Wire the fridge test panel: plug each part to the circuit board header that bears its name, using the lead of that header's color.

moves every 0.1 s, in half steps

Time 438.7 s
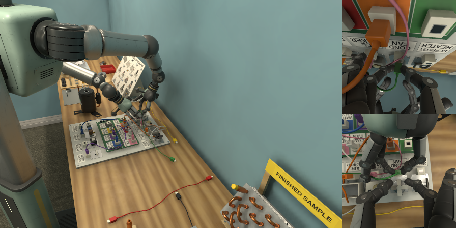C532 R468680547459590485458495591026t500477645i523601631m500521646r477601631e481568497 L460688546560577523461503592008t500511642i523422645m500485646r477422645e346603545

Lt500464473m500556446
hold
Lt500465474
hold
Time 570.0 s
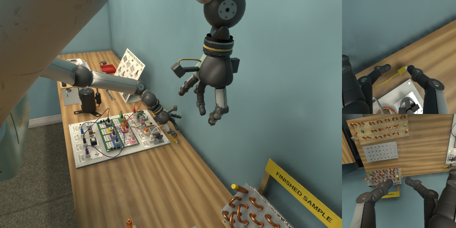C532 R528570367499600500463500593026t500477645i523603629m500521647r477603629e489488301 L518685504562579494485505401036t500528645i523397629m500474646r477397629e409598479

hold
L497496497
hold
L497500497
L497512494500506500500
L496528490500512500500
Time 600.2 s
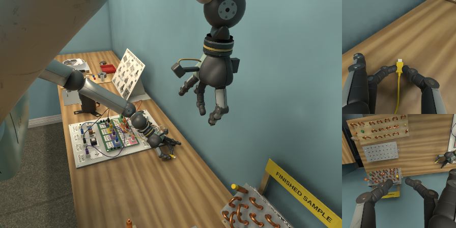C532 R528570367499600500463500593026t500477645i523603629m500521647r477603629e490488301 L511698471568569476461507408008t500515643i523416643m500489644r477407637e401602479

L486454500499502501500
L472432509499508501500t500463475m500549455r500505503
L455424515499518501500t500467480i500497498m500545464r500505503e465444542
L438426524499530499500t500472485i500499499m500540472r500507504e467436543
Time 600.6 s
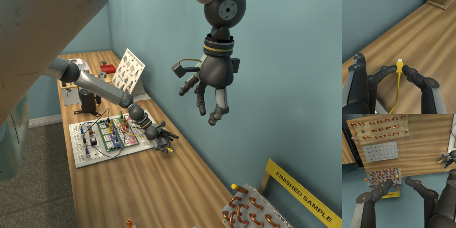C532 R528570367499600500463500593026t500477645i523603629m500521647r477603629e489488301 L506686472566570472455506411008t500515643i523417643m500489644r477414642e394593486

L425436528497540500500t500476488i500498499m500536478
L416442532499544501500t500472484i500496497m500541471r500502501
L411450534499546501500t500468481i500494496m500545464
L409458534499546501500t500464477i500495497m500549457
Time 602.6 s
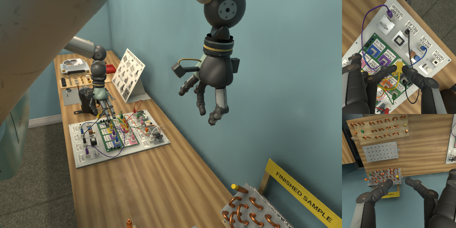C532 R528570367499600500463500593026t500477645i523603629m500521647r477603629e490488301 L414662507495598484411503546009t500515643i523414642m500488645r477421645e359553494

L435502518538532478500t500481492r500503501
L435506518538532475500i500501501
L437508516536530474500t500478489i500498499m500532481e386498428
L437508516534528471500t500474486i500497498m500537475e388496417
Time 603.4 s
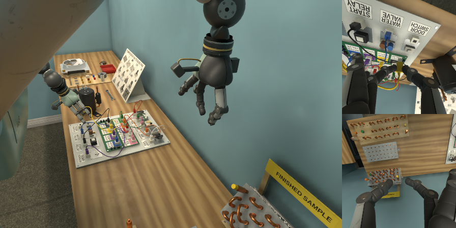C532 R528570367499600500463500593026t500477645i523603629m500521647r477603629e490488301 L388667516537589527442500581009t500515643i523415642m500488645r477423646e314553463

L442528519526528464500t500463475m500549456e465536444
L447536518521522470500t500461471m500552449
L456542513514514477500t500462473m500551453
L470538508508506489500t500467479i500499499m500547462r500502501e497552480
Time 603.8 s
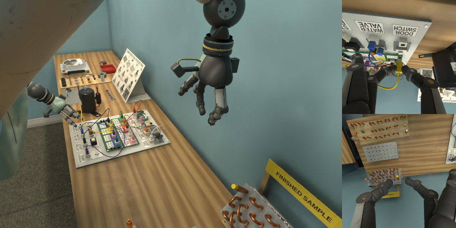C532 R528570367499600500463500593026t500477645i523603629m500521647r477603629e490488301 L377675520559574531455498589008t500514643i523415642m500488645r477422646e310562455

L486526503t500472484i500501501m500542470r500505502e497546480
L496516499t500476488m500536477e498532484
L497510497500500500500t500482492i500498499m500530484r500502501e501520493
L497504497i500497498
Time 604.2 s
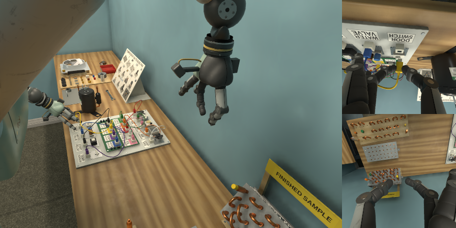C532 R528570367499600500463500593026t500477645i523603629m500521647r477603629e490488301 L375679521561573532456498590009t500515643i523416643m500488645r477426647e309569451

Lt500481491i500497498r500498499
hold
L499498499i500497498r500498498
L499498499
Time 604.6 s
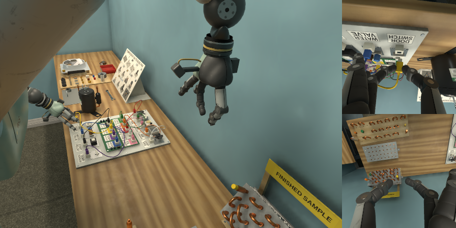C532 R528570367499600500463500593026t500477645i523603629m500521647r477603629e490488301 L375680521561573532456498590009t500515644i523416643m500488645r477425646e309569451

hold
hold
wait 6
L497508497493502504500
L499516499486504512500
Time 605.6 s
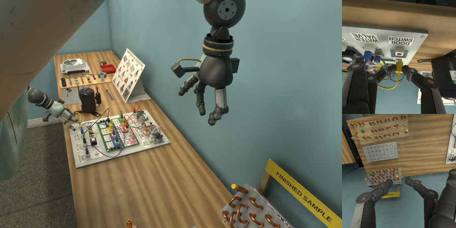C532 R528570367499600500463500593026t500477645i523603629m500521647r477603629e490488301 L375681520559575528457500590009t500515644i523415643m500488645r477424645e310569452

L507520501483506514500e523498539
L513518504485506513500e525508535
L517510508e519510524
L520502508497502503500e514512517
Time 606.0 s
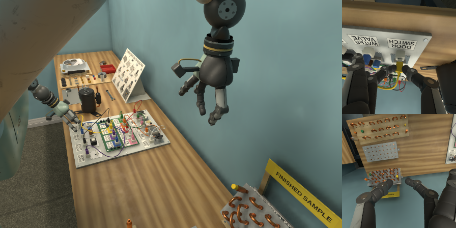C532 R528571367499600500463500593026t500477645i523603629m500521647r477603629e490488301 L378685522554582520460505591009t500515644i523415643m500488645r477424645e314570459

L511498503e507510507
L506498500e503510500
L499502496e500512494
L500504497e500516492
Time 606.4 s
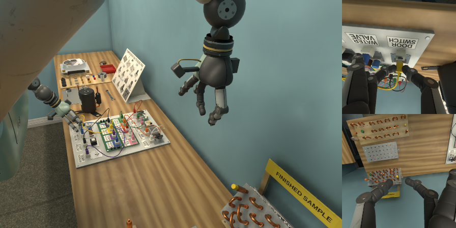C532 R528570367499600500463500593026t500477645i523603629m500521647r477603629e490489301 L379685522554582519460505592009t500515644i523415643m500488645r477424645e315572459

L499506499e501518493
L499506499e501518493
L497506497500500497500e501522490
L496510499503500494500t500476488i500496498m500536478r500499500e500530483
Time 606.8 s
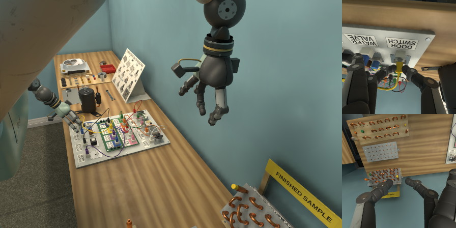C532 R528570367499600500463500593026t500477645i523603629m500521647r477603629e490489301 L379686523556581520460505592009t500515643i523415642m500488645r477424645e315576457

L493514499503498489500t500472484m500541471e501540476
L491516497500498486500t500469481m500545465r500499500e504544476
L494520500498500487500t500466477i500499499m500549458e508538483
L497520500498500493500t500463474i500501500m500552452e510530493
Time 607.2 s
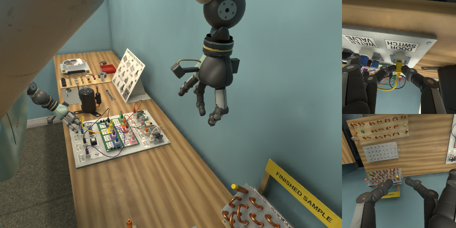C532 R528570366499600500463500593026t500477645i523603629m500521647r477603629e490489301 L378688523563575520461508592008t500513642i523412641m500487645r477422645e315583452

L499520499t500462472i500502501m500553449e508524497
L499522499i500504502e508522497
Lt500463473i500505503
hold
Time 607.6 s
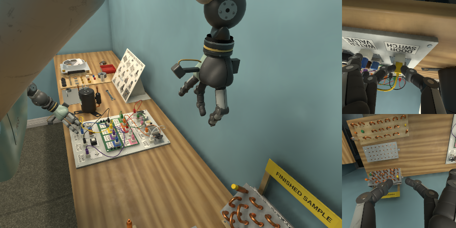C532 R528570366499600500463500593026t500477645i523603629m500521647r477603629e490489302 L378689522564575520461509592008t500512642i523416642m500487645r477422645e316586451

hold
hold
hold
L499506499
L499496499
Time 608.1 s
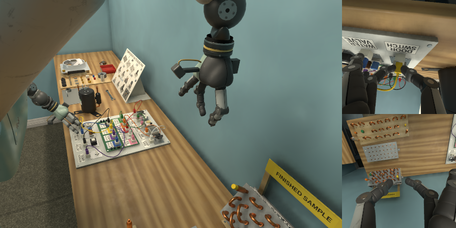C532 R528571366499600500463500593026t500477645i523603629m500521647r477603629e490489301 L378689522563575520461509591008t500512642i523418644m500487645r477422645e316586451

L499496499501500501500
L499496499
hold
hold
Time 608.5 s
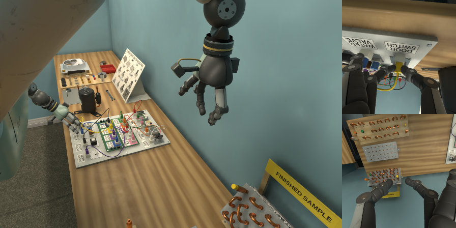C532 R528570367499600500463500593026t500477645i523603629m500521647r477603629e490489301 L378689522563575520461508592008t500512642i523418644m500487645r477422645e315585451

hold
hold
Lt500477487i500493496m500543469r500493497
Lt500511500i500482487m500508494r500481489
Lt500523499i500480485m500488498r500476484
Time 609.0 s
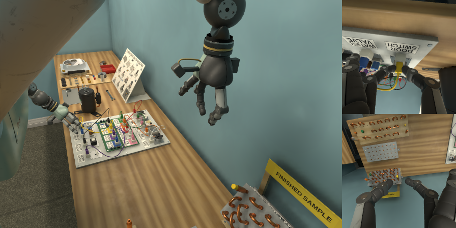C532 R528570367499600500463500593026t500477645i523603629m500521647r477603629e490489301 L378689522563575520461508592010t500515642i523411640m500487645r477416642e315585451

Lt500525498m500489497r500481486
Lt500514499m500487498
L497496494499500499500t500498501m500490501
Lt500492503m500497504
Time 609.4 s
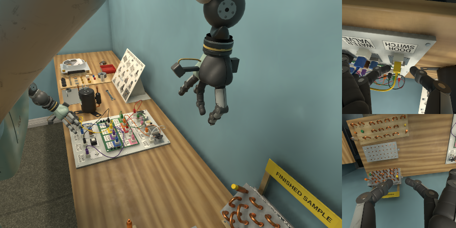C532 R528570367499600499463500593026t500477645i523603629m500521647r477603629e490489301 L378689523563575521460508591041t500532642i523397629m500473643r477404634e315585451

Lm500501504
Lt500496502
hold
Lt500499501
Lm500501500r500493494
